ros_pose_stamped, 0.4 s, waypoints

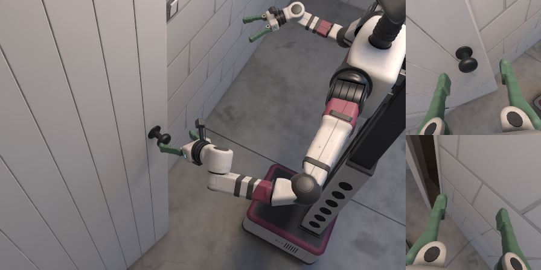R 530 -238 992, 72 56 -40, 63 -77 5, 100. L 465 458 1058, 79 -27 -55, -42 -90 -16, 100. Camera 127 1050 2067, 23 -53 -82, -87 -48 7
right_pose: {position: {x: 0.5301, y: -0.2376, z: 0.9923}, orientation: {x: -0.783, y: -0.295, z: -0.523, w: 0.164}}
right_gripper: {position: 0.1000}
left_pose: {position: {x: 0.4652, y: 0.4583, z: 1.0579}, orientation: {x: 0.850, y: -0.226, z: 0.474, w: 0.035}}
left_gripper: {position: 0.1000}

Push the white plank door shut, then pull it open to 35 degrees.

right_pose: {position: {x: 0.5300, y: -0.2381, z: 0.9921}, orientation: {x: -0.783, y: -0.295, z: -0.523, w: 0.164}}
left_pose: {position: {x: 0.4661, y: 0.4722, z: 1.0531}, orientation: {x: 0.857, y: -0.184, z: 0.480, w: 0.031}}
